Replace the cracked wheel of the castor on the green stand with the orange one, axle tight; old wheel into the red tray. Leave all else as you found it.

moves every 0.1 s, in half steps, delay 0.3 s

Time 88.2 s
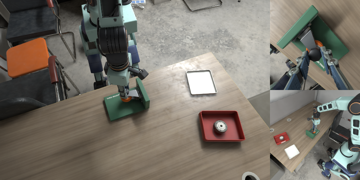C562 R483650326500600500464500407030e477531398

R500502500500604500500
R500502500500566500500
hold
R500502500500504500500
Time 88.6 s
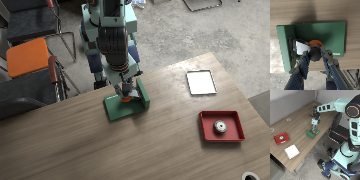C562 R483650326500600500411500455030e482532400

hold
hold
R500502500500498500510
hold
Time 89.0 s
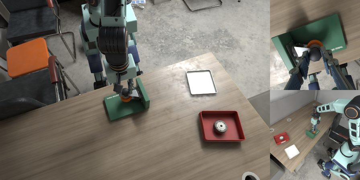C562 R483650326500600500403500474030e484533400

hold
hold
hold
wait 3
R500500500500492500500
